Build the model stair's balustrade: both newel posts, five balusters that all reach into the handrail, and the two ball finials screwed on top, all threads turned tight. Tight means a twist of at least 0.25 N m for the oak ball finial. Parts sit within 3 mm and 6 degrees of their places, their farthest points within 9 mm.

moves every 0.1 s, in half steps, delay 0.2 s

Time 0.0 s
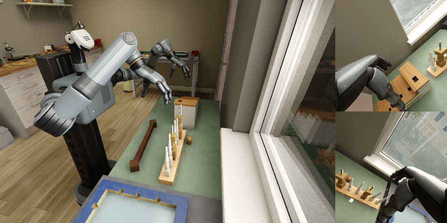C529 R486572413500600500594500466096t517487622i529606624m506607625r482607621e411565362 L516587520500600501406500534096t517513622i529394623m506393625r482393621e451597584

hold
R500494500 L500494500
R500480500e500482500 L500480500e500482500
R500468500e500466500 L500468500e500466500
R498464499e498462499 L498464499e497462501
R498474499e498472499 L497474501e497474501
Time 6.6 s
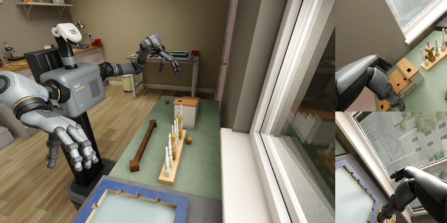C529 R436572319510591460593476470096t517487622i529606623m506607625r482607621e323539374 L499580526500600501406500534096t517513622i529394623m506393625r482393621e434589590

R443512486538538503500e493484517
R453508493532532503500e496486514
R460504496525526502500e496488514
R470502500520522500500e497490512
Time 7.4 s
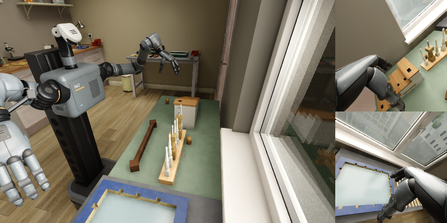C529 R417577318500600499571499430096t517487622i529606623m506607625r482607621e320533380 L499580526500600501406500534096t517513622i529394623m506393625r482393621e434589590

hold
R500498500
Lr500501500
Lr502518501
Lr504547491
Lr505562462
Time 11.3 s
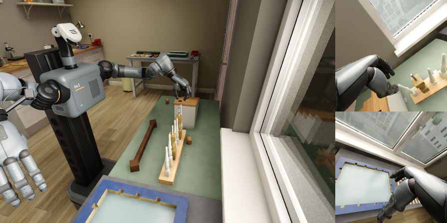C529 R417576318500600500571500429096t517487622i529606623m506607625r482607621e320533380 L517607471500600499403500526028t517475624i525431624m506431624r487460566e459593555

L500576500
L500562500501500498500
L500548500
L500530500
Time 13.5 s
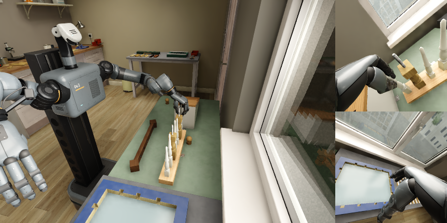C529 R417576318500600500571500429096t517487622i529606623m506607625r482607621e320533380 L516628471501600499403501526008t517466624i524443625m506440625r487460566e455602558

L501470503t501490497i500501499r500500497
L501452503i500502499m500504498
L500432509i500504499m500505498r500500497
L502416516r500500497
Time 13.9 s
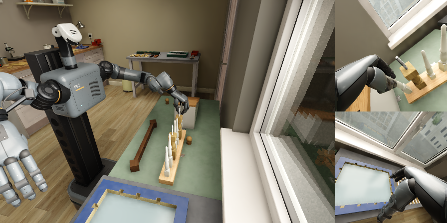C529 R417576318500600500571500429096t517487622i529606623m506607625r482607621e320533380 L516622471501600499403501526006t517463623i524442625m506440625r487460564e456599558

L504404526t500493498m500506498r500500497
L505398533
L506396537r500500497
L507396540
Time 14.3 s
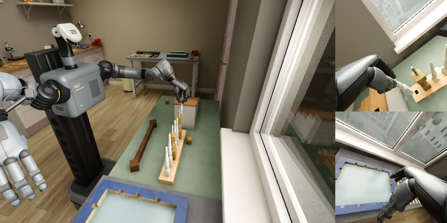C529 R417576318500600500571500429096t517487622i529606623m506607625r482607621e320533380 L517603476501600499403501526005t517463623i524443624m506441625r487460561e458591559

L506398542e505446509
L508404547r500499498
L509420559
L511442570
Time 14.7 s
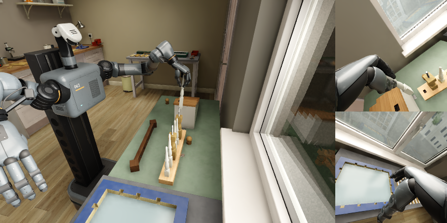C529 R417576318500600500571500429096t517487622i529606623m506607625r482607621e320533380 L519581486501600500403501526005t517464624i524443624m506441625r487459558e459581561

L515470587501500498500r500499499
L516496599
L518516604t500492498r500499499
L518528604t500490497m500506497r500499500
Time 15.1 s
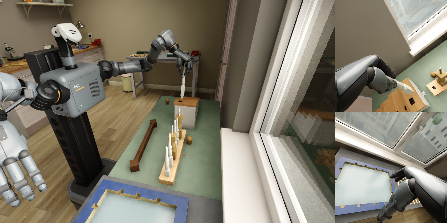C529 R417576318500600500571500429096t517487622i529606623m506607625r482607621e320533380 L522573503502600500403502526005t517464624i524443624m506441625r487458557e454578570

L518536604t500489497i500504499
L518538604
L518538604501500498500m500507497
L518538604t501490497i500504498
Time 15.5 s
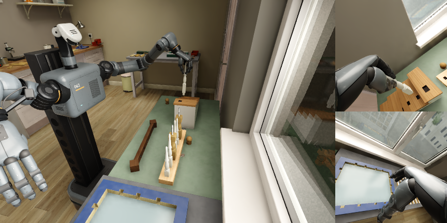C529 R417576318500600500571500429096t517487622i529606623m506607625r482607621e320533380 L527581526502600500403502526005t517463624i524443625m506441625r486457556e444581582

L516540603
L517540601500498500500
L519540602
L518538604
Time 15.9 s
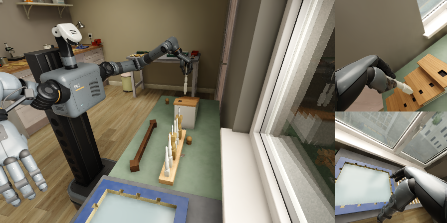C529 R417576318500600500571500429096t517487622i529606623m506607625r482607621e320533380 L531589548503600500403503526005t517463624i524443624m506441625r486457557e435583590

L516540603501500498500
L516542599
L514548584
L511556566
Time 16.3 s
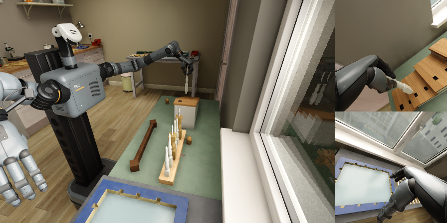C529 R417576318500600500571500429096t517487622i529606623m506607625r482607621e320533380 L535597570503600500403503526005t517463624i524443624m506441625r486457557e430586593

L507560540
L503560519e485518504
L499554502
L497542492
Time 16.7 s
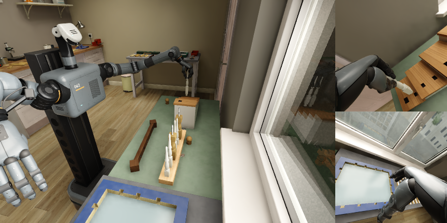C529 R417576318500600500571500429096t517487622i529606623m506607625r482607621e320533380 L537610580503600500403503526005t517463624i524443624m506441625r486457557e428590594

L498526490
L497516492
hold
hold
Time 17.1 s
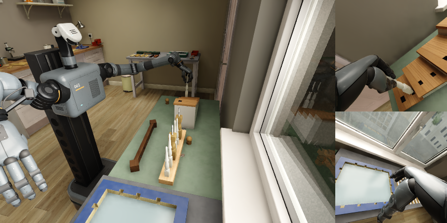C529 R417576318500600500571500429096t517487622i529606623m506607625r482607621e320533380 L536617578503600500403503526005t517463624i524443624m506441625r486457557e426593594

hold
hold
hold
L500500500501502498500
L500502500501504498500
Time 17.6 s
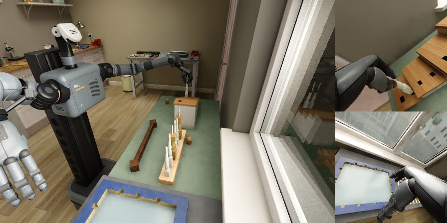C529 R417576318500600500571500429096t517487622i529606623m506607625r482607621e320533380 L536617578503600500403503526005t517463624i524443624m506441625r486457557e426593594

L498502499501508498500
L496502498503510499500
L496504500503512499500
L496504500503512499500
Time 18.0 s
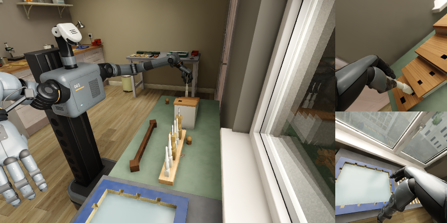C529 R417576318500600500571500429096t517487622i529606623m506607625r482607621e320533380 L536618578505600501405504532005t517463624i524443624m506441625r486457557e426594594

L497502501503510499500
L498500499500506500500
L500500500500504500500
L500500500
